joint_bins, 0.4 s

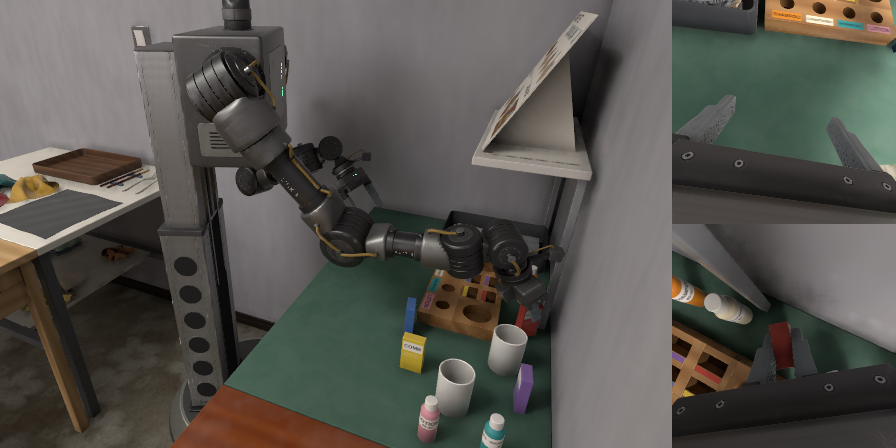R joints 34 0 23 70 -20 -76 -16, 701 -325 80, 48 13 -87, 26 -97 0, 18. L joints -13 2 -35 136 39 -81 -40, 374 87 123, 55 -35 -75, -53 -85 0, 110. Torso joints 797. Base. Camera 287 -1082 668, -1 89 -45, 100 1 1

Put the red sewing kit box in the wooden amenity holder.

133 116 151 141 100 104 109 32 128 128 128 128 127 128 129 255 128 128 128 128
